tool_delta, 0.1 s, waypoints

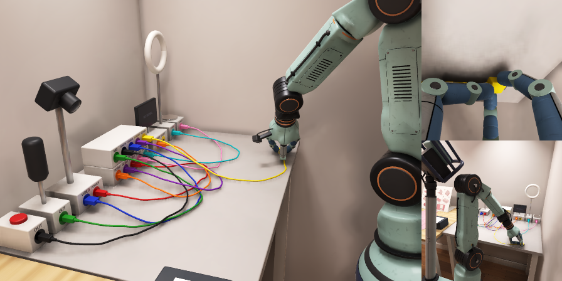R 218 434 1077, 9 84 54, 13 -55 83, 11, tips 0 -6 131, 16 7 147, -16 7 148. Base. Camera 446, -1 35 94, 100 2 0

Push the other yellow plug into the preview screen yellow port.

R520519465501506490489t500501500i482492490m518493491 B501500500
